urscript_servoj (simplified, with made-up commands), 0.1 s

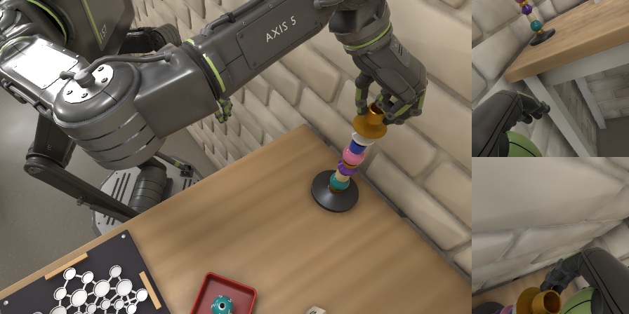R joints 109 38 -92 79 72 -80 54, 619 -237 1167, 0 -1 -100, 98 -22 0, 24, tips 14 28 124, 23 66 125, 7 67 125, -10 41 57, -22 41 51. L joints -25 3 -31 136 -1 -60 1, 288 -7 862, 16 -28 -95, -87 41 -27, 96, tips 15 12 123, 21 -106 124, 4 -106 125, -13 -107 122, -28 -104 102. Torso joints 457. Base. Camera 434 -613 1553, -6 56 -83, 99 11 1
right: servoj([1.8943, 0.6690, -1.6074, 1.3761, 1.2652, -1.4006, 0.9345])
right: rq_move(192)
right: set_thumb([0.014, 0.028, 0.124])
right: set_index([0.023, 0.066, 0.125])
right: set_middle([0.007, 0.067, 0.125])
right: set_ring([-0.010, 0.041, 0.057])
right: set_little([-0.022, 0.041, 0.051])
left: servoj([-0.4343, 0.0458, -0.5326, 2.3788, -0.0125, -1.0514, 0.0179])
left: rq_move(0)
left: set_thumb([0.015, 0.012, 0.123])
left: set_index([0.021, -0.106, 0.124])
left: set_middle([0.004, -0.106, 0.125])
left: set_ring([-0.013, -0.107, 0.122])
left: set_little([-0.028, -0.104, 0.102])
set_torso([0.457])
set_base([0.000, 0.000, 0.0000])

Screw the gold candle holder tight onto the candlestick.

right: servoj([1.9021, 0.6389, -1.6164, 1.3553, 1.2396, -1.4552, 1.0344])
right: rq_move(193)
right: set_thumb([0.014, 0.027, 0.124])
right: set_index([0.023, 0.067, 0.124])
right: set_middle([0.007, 0.068, 0.125])
right: set_ring([-0.010, 0.041, 0.058])
right: set_little([-0.021, 0.041, 0.053])
left: servoj([-0.4344, 0.0447, -0.5336, 2.3789, -0.0137, -1.0522, 0.0178])
set_base([0.000, 0.000, -0.0001])
